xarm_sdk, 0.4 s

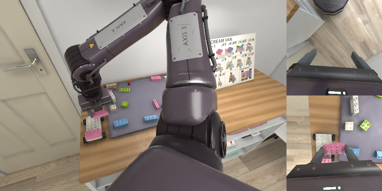R 431 -322 93, 14 -12 -98, -62 -79 1, 62. L 504 90 140, 0 0 -100, 0 100 0, 110. Base. Head -63 43. Camera 93 -75 545, 33 -65 -68, -89 -45 0
right.set_servo_cartesian([431.4, -321.7, 93.1, 179.7, -10.4, -38.2])
right.set_gripper_position(482)
left.set_servo_cartesian([503.9, 90.0, 139.9, 179.9, -0.1, -180.0])
left.set_gripper_position(850)
base.move(0.0, 0.0, 0.0)
head.move(-62.9, 43.1)

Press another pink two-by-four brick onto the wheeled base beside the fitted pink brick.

right.set_servo_cartesian([434.7, -263.6, 83.6, 179.8, -10.3, -44.4])
right.set_gripper_position(407)
left.set_servo_cartesian([504.0, 89.7, 139.7, 179.9, -0.1, -180.0])
base.move(-0.1, 0.0, 0.0)
